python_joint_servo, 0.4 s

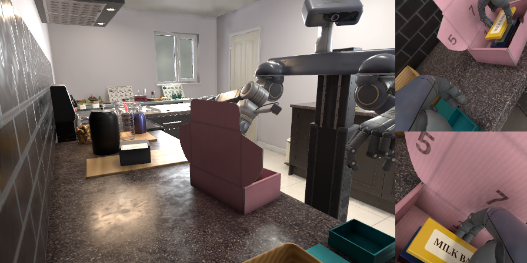R joints 18 78 -79 99 44 -92 74, 507 -6 83, 0 3 -100, 100 1 0, 50, tips 16 13 125, 23 77 125, 6 79 125, -10 43 56, -22 41 51. L joints 77 57 -44 113 83 -101 -15, 401 310 149, 6 -6 -100, -81 58 -9, 62, tips 15 -8 124, 24 -85 125, 6 -85 125, -10 -40 66, -21 -39 59. Torso joints 575. Base. Camera 1024 493 350, -59 -77 -22, -79 61 -2
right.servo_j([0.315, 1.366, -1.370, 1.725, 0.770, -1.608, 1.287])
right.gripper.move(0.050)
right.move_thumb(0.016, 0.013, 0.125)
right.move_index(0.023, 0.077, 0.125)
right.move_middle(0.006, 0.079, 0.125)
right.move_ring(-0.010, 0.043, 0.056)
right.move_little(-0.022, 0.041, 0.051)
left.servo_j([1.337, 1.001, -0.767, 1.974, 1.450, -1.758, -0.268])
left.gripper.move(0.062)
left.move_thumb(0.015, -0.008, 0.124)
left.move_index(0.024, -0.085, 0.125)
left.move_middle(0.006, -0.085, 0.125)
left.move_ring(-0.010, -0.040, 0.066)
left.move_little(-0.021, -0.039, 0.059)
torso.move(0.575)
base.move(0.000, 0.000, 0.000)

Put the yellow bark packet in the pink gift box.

right.servo_j([0.326, 1.314, -1.430, 1.722, 0.713, -1.554, 1.309])
right.gripper.move(0.036)
right.move_thumb(0.017, 0.025, 0.124)
right.move_index(0.022, 0.069, 0.124)
right.move_middle(0.006, 0.076, 0.125)
right.move_little(-0.021, 0.041, 0.051)
left.servo_j([1.336, 1.003, -0.766, 1.972, 1.452, -1.758, -0.267])
left.move_thumb(0.014, -0.008, 0.124)
left.move_index(0.024, -0.086, 0.125)
